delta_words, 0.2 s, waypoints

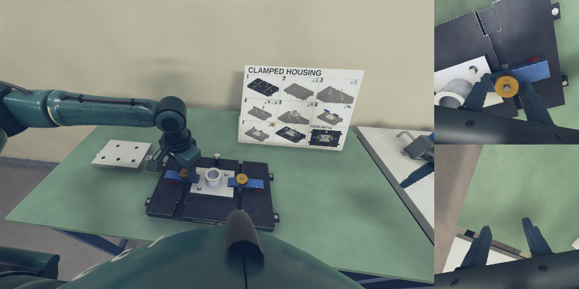R 427 307 160, -1 100 0, -53 -1 85, 48. L -96 409 280, 0 100 -1, -78 0 63, 48. Base. Head 7 46. Camera 492, 0 72 70, 100 0 0

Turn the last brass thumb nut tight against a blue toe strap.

R right 0 L up 14 B500500500 E501500
